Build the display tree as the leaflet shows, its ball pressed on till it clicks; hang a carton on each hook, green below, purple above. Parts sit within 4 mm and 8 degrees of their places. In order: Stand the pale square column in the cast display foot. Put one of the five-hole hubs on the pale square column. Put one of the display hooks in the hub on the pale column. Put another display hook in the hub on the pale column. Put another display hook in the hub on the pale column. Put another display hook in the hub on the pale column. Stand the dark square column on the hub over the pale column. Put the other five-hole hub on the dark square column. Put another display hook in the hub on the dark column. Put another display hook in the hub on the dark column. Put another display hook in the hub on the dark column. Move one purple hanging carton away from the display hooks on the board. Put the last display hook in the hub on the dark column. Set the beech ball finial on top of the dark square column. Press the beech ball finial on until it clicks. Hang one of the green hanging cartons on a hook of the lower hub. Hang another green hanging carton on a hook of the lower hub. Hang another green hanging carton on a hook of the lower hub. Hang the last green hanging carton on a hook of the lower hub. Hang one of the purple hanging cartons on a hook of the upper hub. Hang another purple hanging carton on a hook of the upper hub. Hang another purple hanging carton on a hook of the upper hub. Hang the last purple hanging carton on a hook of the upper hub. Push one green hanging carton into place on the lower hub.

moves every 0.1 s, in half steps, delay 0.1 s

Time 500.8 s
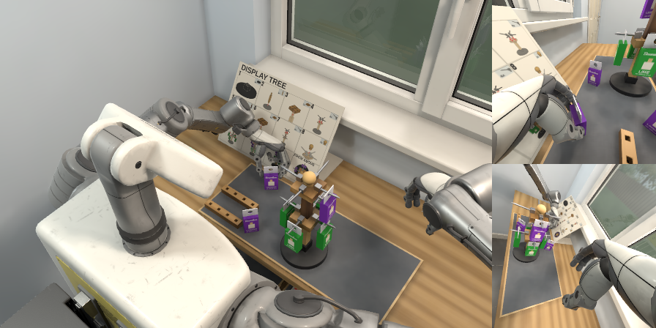C546 R586710410501600500482500598060t512512634i526589636m507589636r489543571e601650298 L508781510499587450400500503041t514480634i526422636m507423636r489456569e436697480

L496458483500492500500t501485497i499508498m500509497r500500497
L493436470500482500500t501485497m500508498r500500497
L493424451500472500500t501484497i499507499r500500497
L492418438502464499500t501484497r500499497
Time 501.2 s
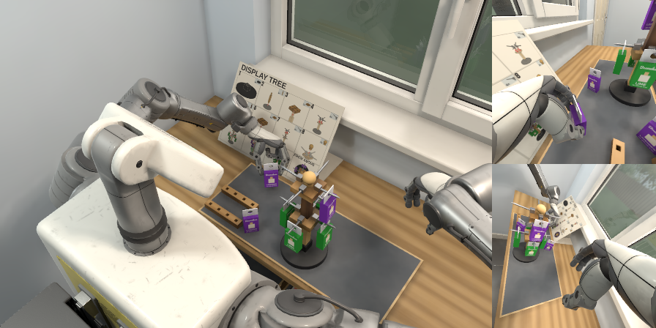C546 R586710410500600500482500598060t512512634i526589636m507589636r489543571e601650297 L507772505503587451400499494040t514479634i526423635m507423635r489456566e425686486

L494414431502460499500t501484497r500499497
L495412429500460500500t501485498r500499497
L495412429500460500500t501485498
L495414429500460500500t501485498r500499498
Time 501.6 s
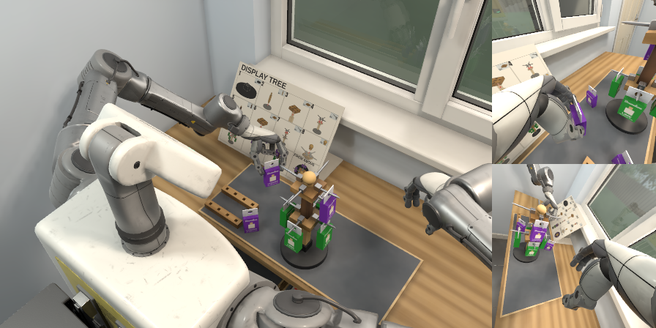C546 R585710410501600500482500598060t512512634i526589636m507589636r489543571e601650297 L507754491517588455406500465040t514479634i526423635m507423635r489455562e405666489

L495416429500462500500t501484497
L496416427500462500500t501484497r500499499
L496414427500460500500t501484497
L500424432500464500500t501485497e508440494
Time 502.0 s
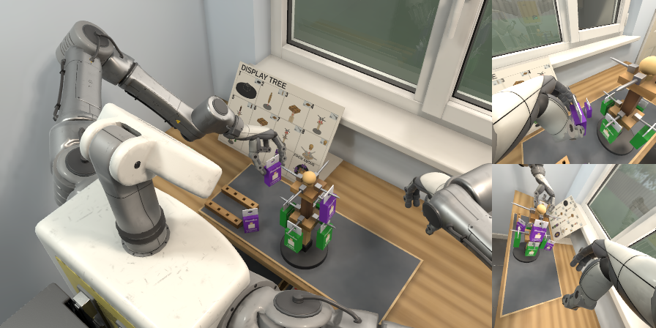C546 R586710410501600500482500598060t512512634i526589636m507589636r489543571e601650298 L507736476530588463421500438040t514479634i526423635m507423635r489454560e399647488

L510446437500474503500t501485497e523468499
L513470450500482503500t501485497e534486503
L509488474t501485497
Lt501485497
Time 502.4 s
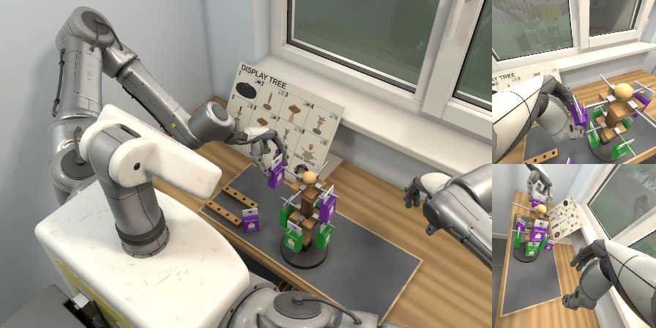C546 R586710410501600500482500598060t512512634i526589636m507589636r489543571e601650298 L509725464536588469435500424040t514479634i526423635m507423635r489454560e403638487

Lt501485497
Lt501485497
Lt501485497
Lt501485497
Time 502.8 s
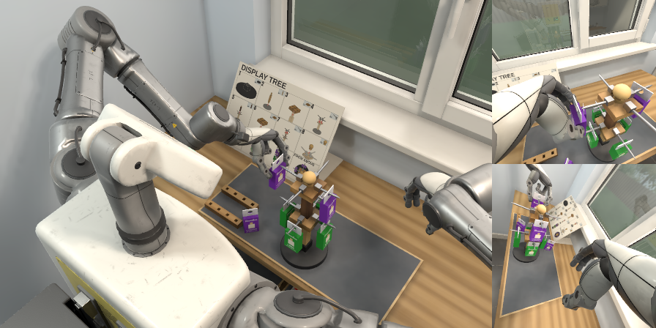C546 R586710410501600500482500598060t512512634i526589636m507589636r489543571e601650298 L509725464535588469434500425040t514479634i526423635m507423635r489454560e403638487

Lt501485497
Lt501485497
L500500500t501485498
Lt501485498
Lt501485497
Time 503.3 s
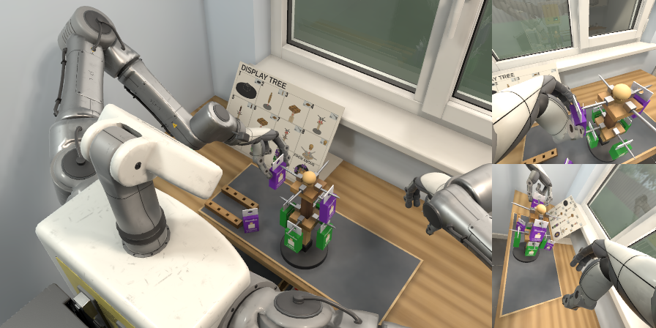C546 R586710410501600500482500598060t512512634i526589636m507589636r489543571e601650298 L510726464535588469434500425040t514479634i526423635m507423635r489454560e403638487

Lt501484497
Lt501484497
Lt501485497
L500502497496500498500t500485497
L500506494495500497500t500485497i500507499
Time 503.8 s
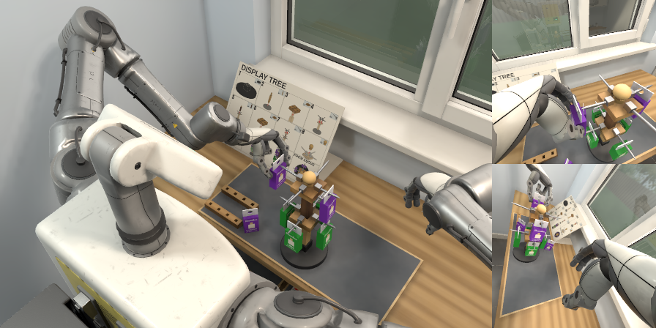C546 R586710410501600500482500598060t512512634i526589636m507589636r489543571e601650298 L510726464535588468434500425040t514479634i526423635m507423635r489454560e403638487

L507506489495500497500t500485497
L516504481t500485497
L522504476t500485497
L522502476t500485497
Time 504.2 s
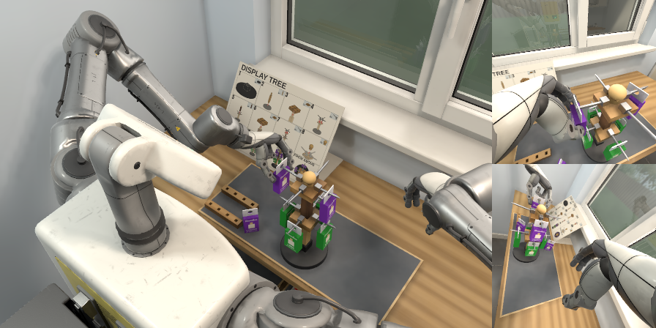C546 R585710410501600500482500598060t512512634i526589636m507589636r489543571e601650298 L512727462537586465434498425040t514479634i526423636m507423635r489454560e404641488

L519502479t501485497
L514504483t501485497
L508502488t501485497
Lt501485497
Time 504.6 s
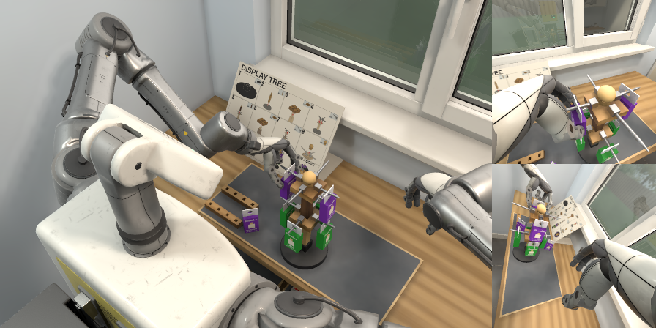C546 R586710410501600500482500598060t512512634i526589636m507589636r489543571e601650298 L517728458537586466434498425040t514479634i526423636m507423635r489454560e411643489

Lt501485497
Lt501485497
Lt501485497
Lt501485497
Lt501485497
Lt501485497
L494498500t501485497m499508498
Lt501485497
Lt501485497
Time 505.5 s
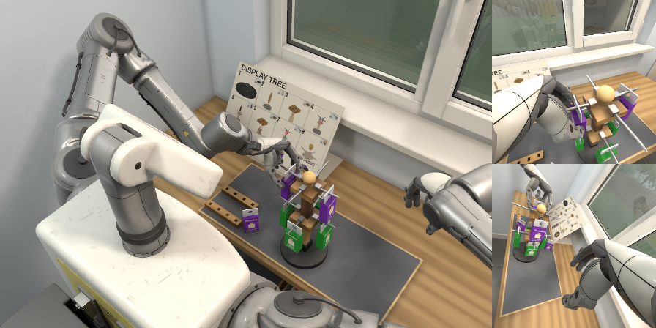C546 R586710410501600500482500598060t512512634i526589636m507589636r489543571e601650298 L517728458537586466434498425040t514479634i526423636m507423636r489454560e411643489

L499500498t501485497
Lt500491499i499504499m500505499
L496500495t500498500i500501500m500501500
Lt500501500i500499500m500499500
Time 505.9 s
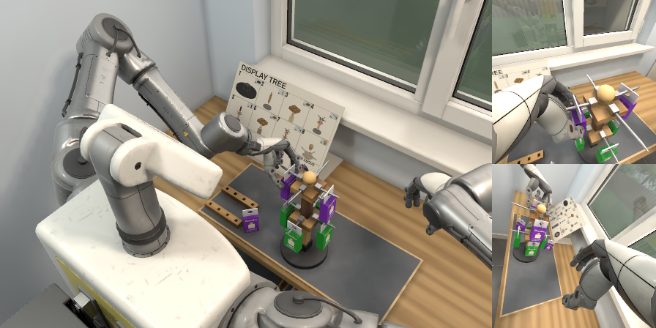C546 R586710410501600500482500598060t512512634i526589636m507589636r489543571e601650298 L516729457537586466434498425041t514480634i526423636m506423636r489454560e411643489

L495500497
Lt500501500i500499500m500499500e506492500
Li500499500m500499500
L497490503t499504500i500496500m500496500
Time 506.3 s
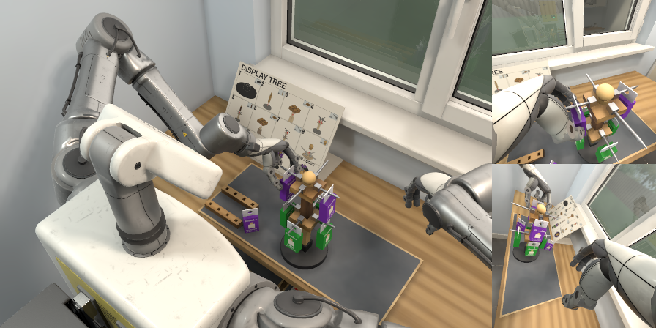C546 R586710410501600500482500598060t512512634i526589636m507589636r489543571e601650298 L516729457537586466434498425044t513481634i526421636m507421636r489454560e411643489

L489470512t499507500i500491500m500491500r500502504
L483450520t499507500i500490500m500490500r500501506
L480440522500502500500t499504500r500501507
L492434525500506500500t500501500i499498499m500498499r500501506
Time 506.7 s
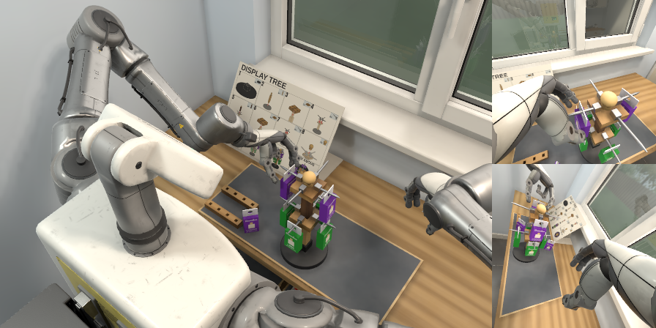C546 R586710410501600500482500598060t512512634i526589636m507589636r489543571e601650298 L513720461537586465434498425061t512488634i526411636m507411636r489455566e405635487

L525428529502510499500t500499500m500500499r500501505e509432482
L557442536502516499500e542442488
L575488539503518500500
L574534537502518499500
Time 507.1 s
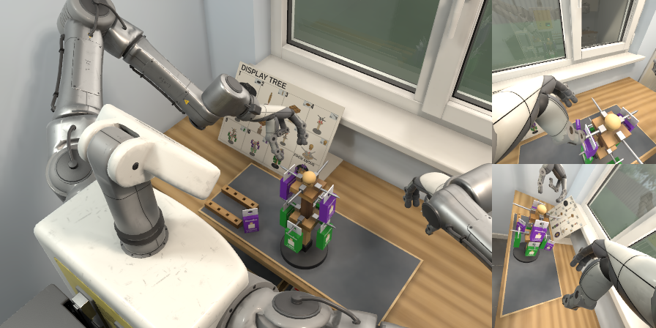C546 R585710410501600500482500598060t512512634i526589636m507589636r489543571e601650298 L521709467534586463427499431060t512488634i525411635m507411635r489456571e407625485

L561570532502516499500
L545590525502512499500
L531600518500508497500
L524604513500506497500
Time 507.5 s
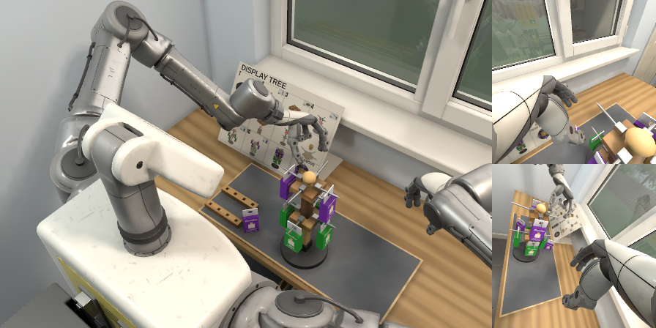C546 R586710410501600500482500598060t512512634i526589636m507589636r489543571e601650298 L534725474529587459420499440060t512487634i525411635m507411635r489456571e421636488

L522606510500506497500
L522606510502506499500
L523608512503504497500
L521604509503504497500
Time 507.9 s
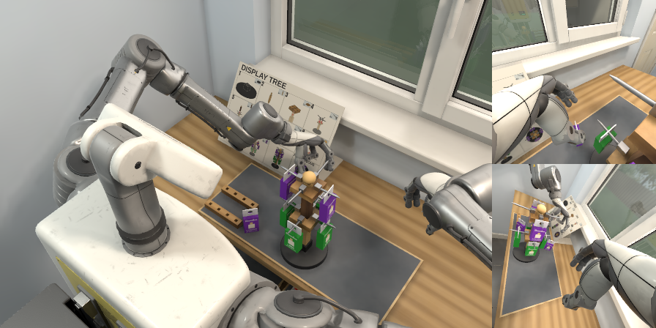C546 R586710410501600500482500598060t512512634i526589636m507589636r489543571e601650298 L540750477527587458416500445060t512487634i525411635m507411635r489456571e429664489

L512592505
L505568503500500497500
L500536500
hold
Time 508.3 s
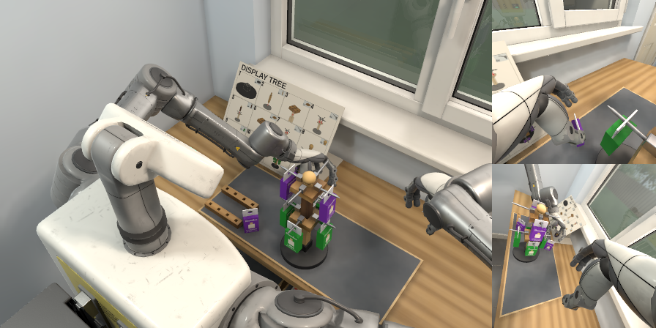C546 R586710410501600500482500598060t512512634i526589636m507589636r489543571e601650298 L543765479527586457415500447060t512487634i525411635m507411635r489456571e431677487

L496500498
hold
hold
L497520500501500502500
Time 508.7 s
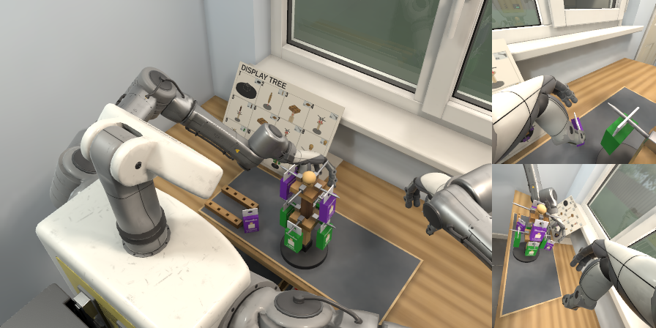C546 R586710410501600500482500598060t512512634i526589636m507589636r489543571e601650298 L543765478528586458416501446060t512487634i525411635m507411635r489456571e431679487

L496542498
L496552498
L496550498500500500500
L496544498
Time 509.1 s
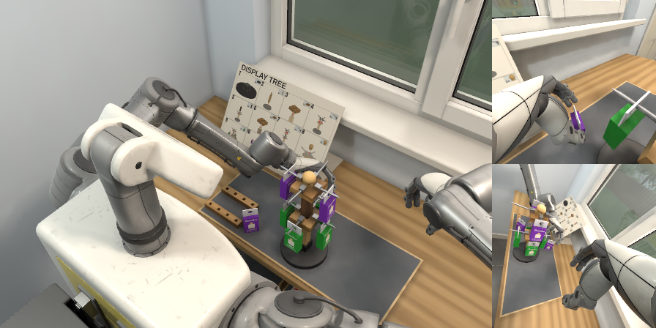C546 R586710410501600500482500598060t512512634i526589636m507589636r489543571e601650298 L543774478527587458415500447060t512487634i525411635m507411635r489456571e432685485

L499538498500500500500
L497522500
hold
L499498498
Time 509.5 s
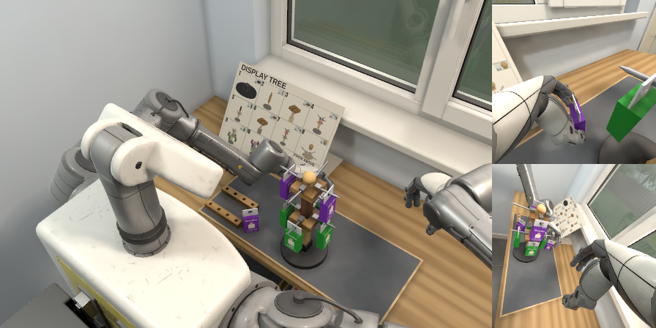C546 R586710410501600500482500598060t512512634i526589636m507589636r489543571e601650298 L542781478526587458415500447060t512487634i525411635m507411635r489456571e432692483

hold
Lt500498500i500502500m500502500
Lt501495500i500505500m500505500
hold
Lt501496500i500505500m500505500
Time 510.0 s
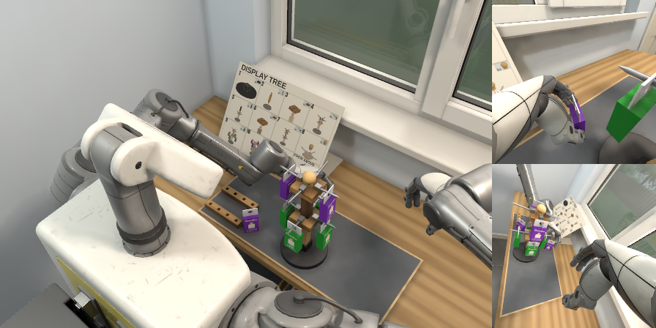C546 R586710410501600500482500598060t512512634i526589636m507589636r489543571e601650298 L543781478526587458415500447056t513486634i525413635m507413635r489456571e432692482

Lt501496500i500504500m500505500
Lt501496500i500504500m500505500
Lt501496500i500504500m500505500
Lt501496500i500504500m500505500
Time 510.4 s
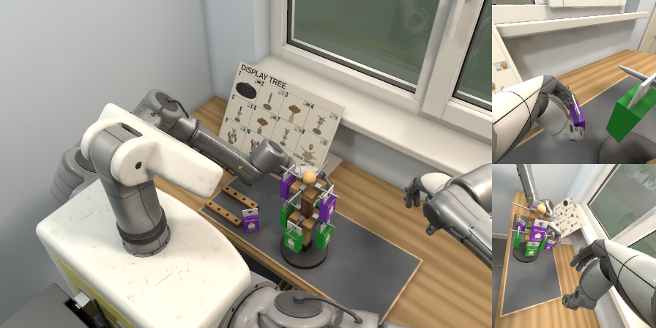C546 R586710410501600500482500598060t512512634i526589636m507589636r489543571e601650298 L543781478526587458415500447045t513480634i525419635m506419635r489456571e432692482

Lt500501500i500504500m500499500
Lt500497499i500500501m500501499
Lt501491499i500502500m500504499r500500499
Lt501485497i499504499m500507498r500500497
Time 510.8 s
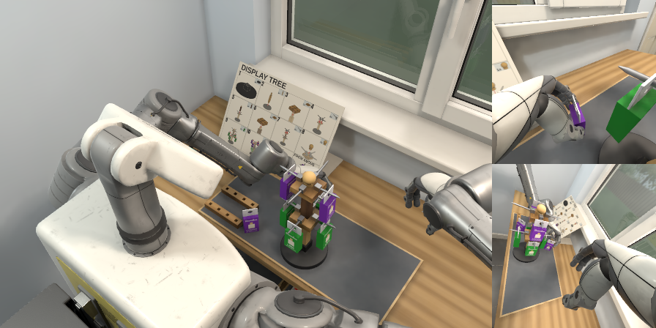C546 R586710410501600500482500598060t512512634i526589636m507589636r489543571e601650298 L543781478526587458415500447042t514479634i526421636m507421635r489456571e432692482

L497494500500502500500t501486497i499506498
L499472498500508500500t501485497i499508498m500508498r500500497
L500446494500518500500t501486498r500500497
L505428490501534502500t501486498r500500497
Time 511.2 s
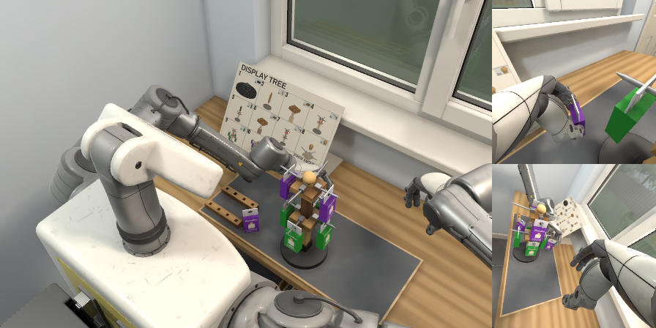C546 R586710410501600500482500598060t512512634i526589636m507589636r489543571e601650298 L543777478525587457413500450040t514478634i525421635m507421635r489456567e433690483

L508418488501550502500t501486498i500507499r500500497e550414510
L510412487503558500500t501486497r500499497
L508414485503558503500t501486497r500499497
L508412485501560502500t501486497r500499497
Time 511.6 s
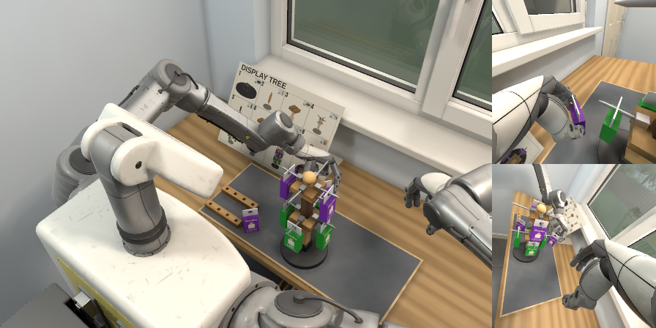C546 R586710410501600500482500598060t512512634i526589636m507589636r489543571e601650298 L544760475508588453401501484040t514478634i526422635m507422635r489455563e441673486

L510412484501560502500t501486497r500499498
L510414484501558502500t501486497
L510414481501560502500t501486497r500499499
L510412481501560502500t501486497
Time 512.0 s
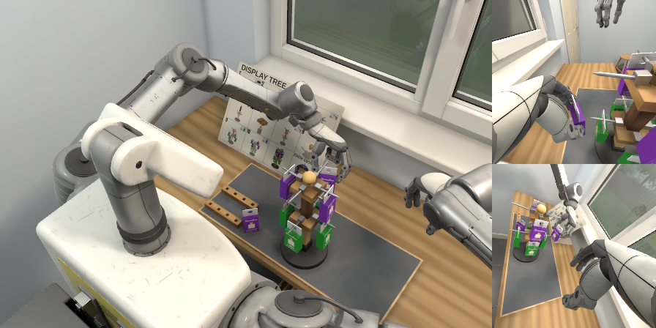C546 R586710410501600500482500598060t512512634i526589636m507589636r489543571e601650298 L546742472487589456404500527040t514478634i526422635m507422635r489454561e453660483

L506416479503558503500t501486498
L496434474501546504500t501486498
L485456470500534503500t501486498
L486476480498520501500t501486497
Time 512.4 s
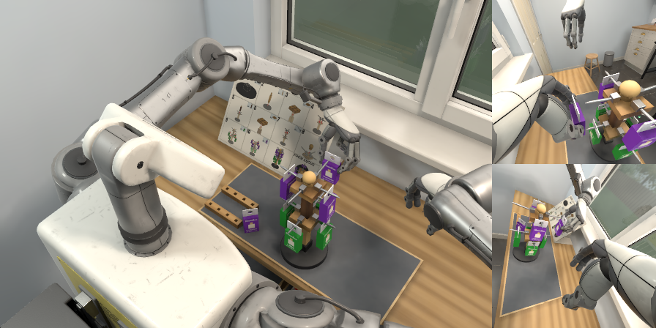C546 R586710409501600500482500598060t512512634i526589636m507589636r489543571e601650298 L546727468471589465421498561040t514478634i526422635m507422635r489454560e466653477

L491490492t501485497
Lt501485497
Lt501486497
Lt501486497
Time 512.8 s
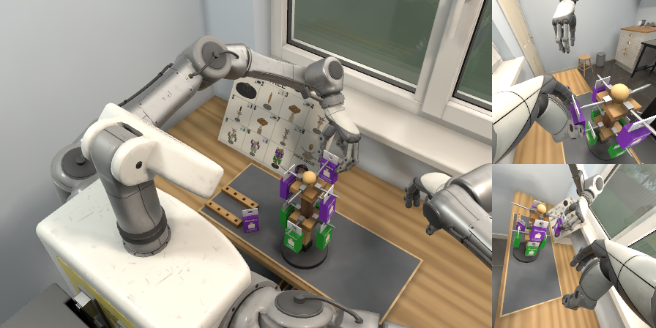C546 R586710410501600500482500598060t512512634i526589636m507589636r489543571e601650298 L545725466469589466424498565040t514478634i526422635m507422635r489454560e467652477

Lt501486497
L496498498t501486497
Lt501486497
Lt501486498
L494498500t501486498
Lt501486498
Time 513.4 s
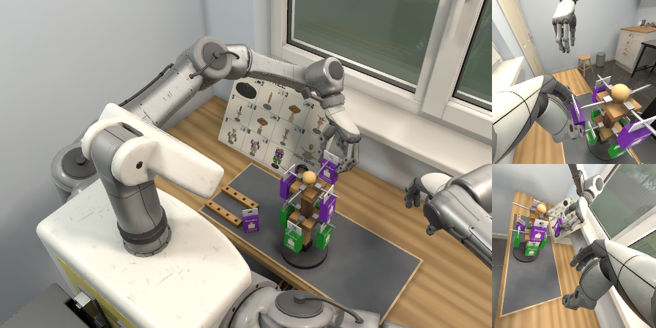C546 R586710410501600500482500598060t512512634i526589636m507589636r489543571e601650297 L545725466469589466424498565040t514478634i526422635m507422635r489454560e467652477

Lt501486497
Lt501486497
Lt501486497
L493500495t501486497
L488506492497498500500t501486497
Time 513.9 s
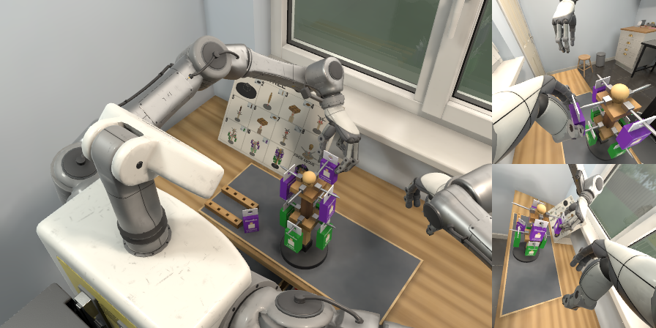C546 R586710410501600500482500598060t512512634i526589636m507589636r489543571e601650297 L545725466469589466424498565040t514478634i526422635m507422635r489454560e467652477

L481508484494496500500t501486497
L474506475t501486498
L471504472t501486498
L475506474t501486498
